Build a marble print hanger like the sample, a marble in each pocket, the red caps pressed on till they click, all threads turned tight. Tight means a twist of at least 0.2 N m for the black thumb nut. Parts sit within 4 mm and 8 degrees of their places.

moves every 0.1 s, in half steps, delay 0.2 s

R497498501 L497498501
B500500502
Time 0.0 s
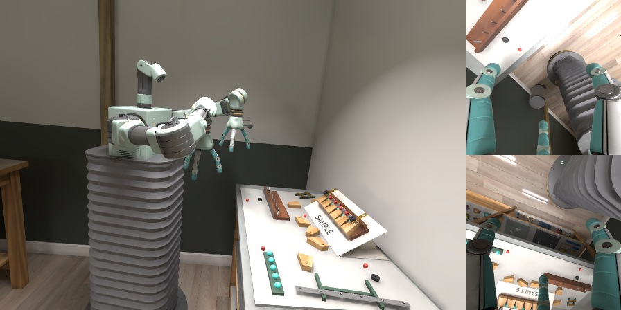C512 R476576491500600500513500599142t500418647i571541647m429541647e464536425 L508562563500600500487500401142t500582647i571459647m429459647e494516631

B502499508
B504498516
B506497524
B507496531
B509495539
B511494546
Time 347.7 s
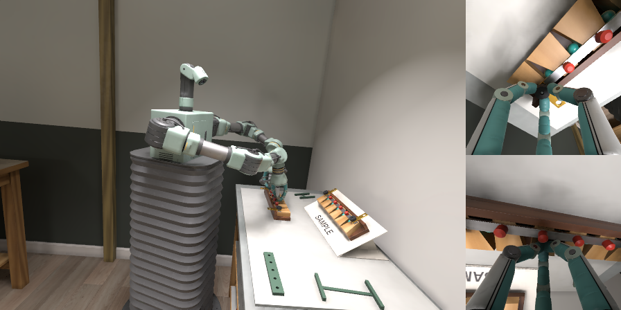C512 R575628566518598510529485594000t500495645i504504646m495503646e524566503 L568626608500600500474500404018t500516646i516489646m486494645e529549664

L500498500500528500500
L500498500500532500500
L500498500500532500500
L500498500500532500500
L500498500500532500500
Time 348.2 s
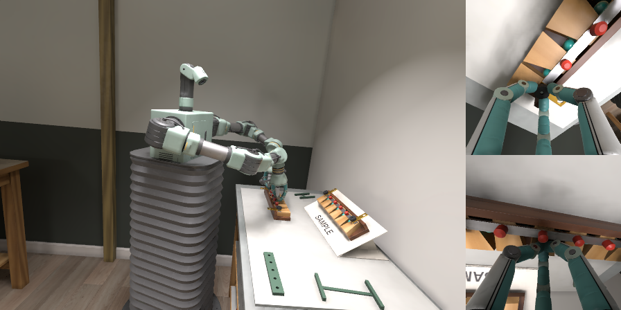C512 R575628566518598510529485594000t500495645i504504646m495503646e524566503 L568626608500600499461499408018t500516646i517491647m486493645e529549664

L500498500500532500500
L501496498500532500500
L501496498500532500500
L501498498500532500500t499482490i479520484m526503486
L501498498500532500500
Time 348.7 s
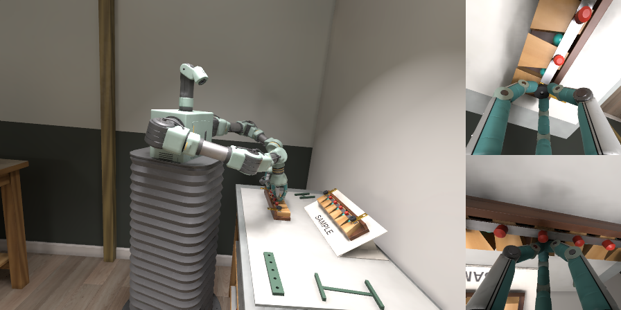C512 R575628566518598510529485594000t500495645i504504646m495503646e524566503 L568626608500600499442499419018t500516646i518491647m486493645e529549664

L500498500500532500500
L500496500500532500500
L501496498500532500500
L501498498501532498500
L501498498501526498500
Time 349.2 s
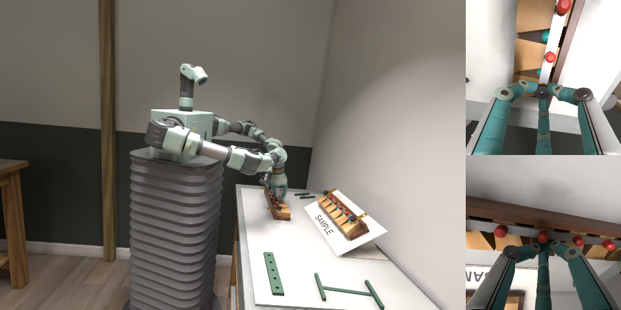C512 R575628566518598510529485594000t500495645i504504646m495503646e524566503 L568626608500600499425499434018t500515646i518491647m486493645e529549664

L501496498500520500500i479519484m526502486
L501496498500514500500
L501496498500512500500
L501498498500512500500
L501498498500512500500
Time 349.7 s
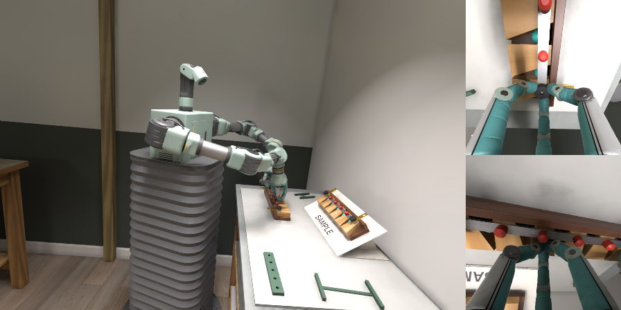C512 R575628566518598510529485594000t500495645i504504646m495503646e524566503 L568626608500600499415499448018t500515646i517490647m486494645e529548664

L501496498500512500500t499483491i480521484m527500486
L501496498500512500500
L501496498500512500500
L501498498500512500500
L501498498501512498500
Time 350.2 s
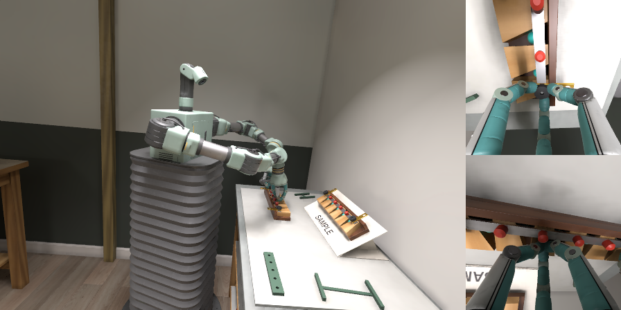C512 R575628566518598510529485594000t500495645i504504646m495503646e524566503 L568626609499600499411499453018t500515646i517490647m486494645e529548664

L501496498501512498500t499483491i480522484m527498486
L501496498500512500500
L501496498500512500500
L501498498500512500500
L501498498500512500500
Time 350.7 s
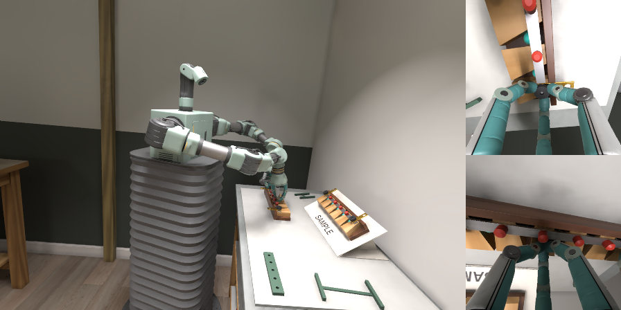C512 R575628566518598510529485594000t500495645i504504646m495503646e524566503 L568626609500600500408500460018t500515646i517490647m486494645e529548664

L498498499500498500500t499483491i480523483
hold
hold
hold
hold
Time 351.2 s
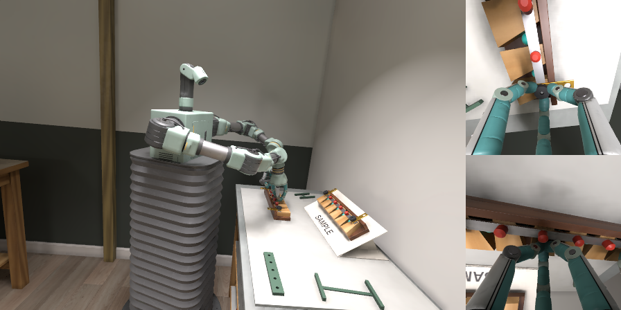C512 R575628566518598510529485594000t500495645i504504646m495503646e524566503 L568626609500600499407499462018t500515646i517490647m486493645e529548664

Lt500489495i484514490m518501492
Lt500497499i497504499m504500499
Lt500501500i501500500m499499500
Lt500502500i502500500m498498500
Lt500503500i503499500m498497500
Lt500506500i504499500m497496500
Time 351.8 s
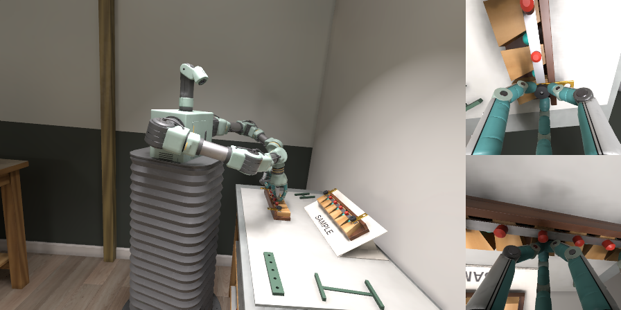C512 R575628566518598510529485594000t500495645i504504646m495503646e524566503 L568626609500600499408499462021t500517646i518488647m484494646e529548664

Lt500506500m496496500
Li502500499
Lm498498500
Lm499499501
L501490498500496500500
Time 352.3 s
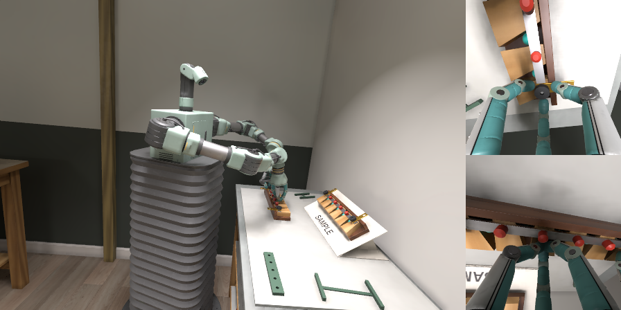C512 R575628566518598510529485594000t500495645i504504646m495503646e524566503 L568626609500600499408499462032t500523646i522487647m480489646e529548664

L504466498500480500500
R497506498t500524483i469481471m533481469 L510442495500458500500
R497476498t500506494i486490487m516491486 L517430492500428500500
R494440491498500503500t500483501i516508500m485508499 L524432489500406500500t500507500i505497500m495496500
R486400477493500510500t500464502i533518501m468519500 L528436487500392500500t500515500i512493500m487492500
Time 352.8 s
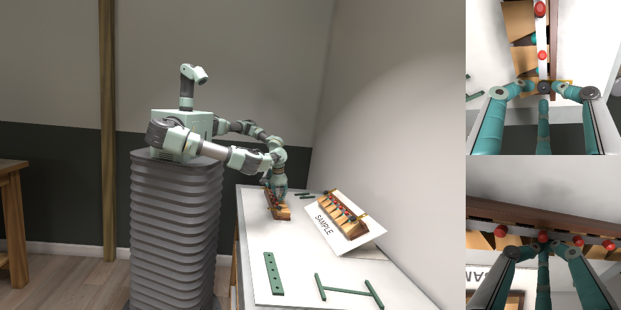C512 R575627566517598509530486594000t500494645i505504646m494503646e524565503 L570619608500600499417499444033t500524646i522488646m479488647e529547664

R476380460489500517500 L527436484503386499500t500520500i517490500m483490500
R468384453489498521500t500474501i524514502m476514502 L527436484503384499500m486492500
R468398453489498521500 L526438486502388501500t500508500i508495500
R474420459491498518500 L528442487500398500500
R482442469493500515500 L525452487500414500500
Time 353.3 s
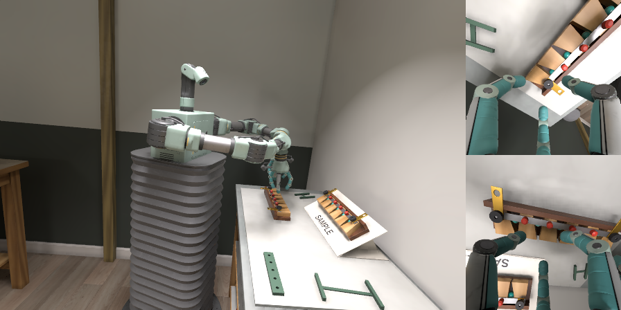C512 R572608560508600504530494595067t500458647i536521647m464521647e527553499 L576607606500600500475500403070t500544646i537479646m463479647e532545662

R488466482 L517468492500446500500
L506484494500474500500
hold
L497496498501498498500
hold
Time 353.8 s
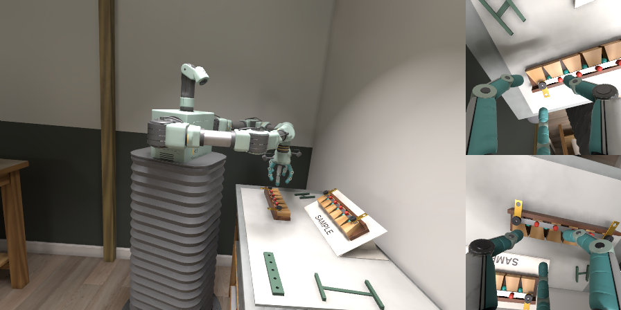C512 R569599555500600500530500595073t500455647i538522647m462522647e527543497 L580600604499600500522500402074t500545646i539478646m461478647e535543659

hold
hold
hold
hold
L496496500
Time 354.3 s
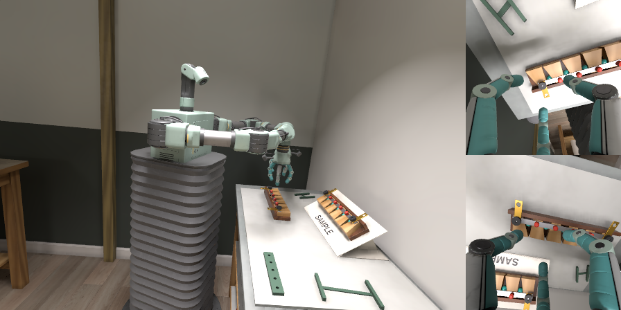C512 R569599555500600500530500595073t500455647i538522647m462522647e527543497 L580600604500600500522500402074t500545646i539478646m461478647e535543659

R496498500
hold
hold
hold
hold
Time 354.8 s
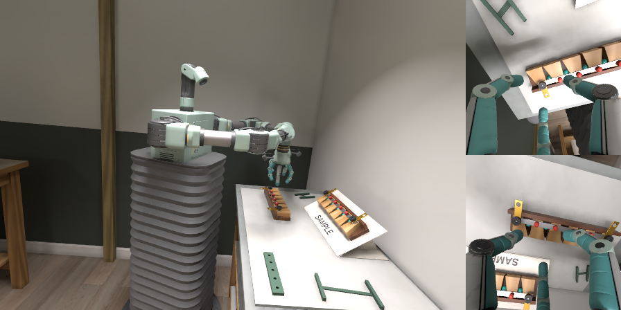C512 R569599555500600500530500595073t500455647i538522647m462522647e527543497 L580600604500600500522500402074t500545646i539478646m461478647e535543659

done
